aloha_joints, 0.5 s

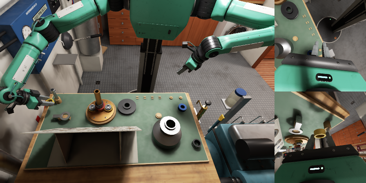R joints 59 57 -73 51 -76 105 -148, 519 -558 996, -49 41 -77, -65 -76 1, 40. L joints 96 57 -110 138 -81 59 -43, 339 144 1143, -21 -37 -90, -89 46 1, 14. Torso joints 834. Base. Camera 980 -78 1685, -65 0 -76, -7 100 6
[1.684, 1.001, -1.917, 2.410, -1.411, 1.021, -0.751, 0.13, 1.022, 0.999, -1.279, 0.889, -1.325, 1.839, -2.578, 0.36, 0.834, 0.000, 0.000, 0.000]

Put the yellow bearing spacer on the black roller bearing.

[1.681, 1.000, -1.920, 2.408, -1.415, 1.019, -0.751, 0.13, 1.102, 1.156, -1.218, 1.214, -1.160, 1.856, -2.183, 0.29, 0.836, 0.000, 0.000, 0.000]
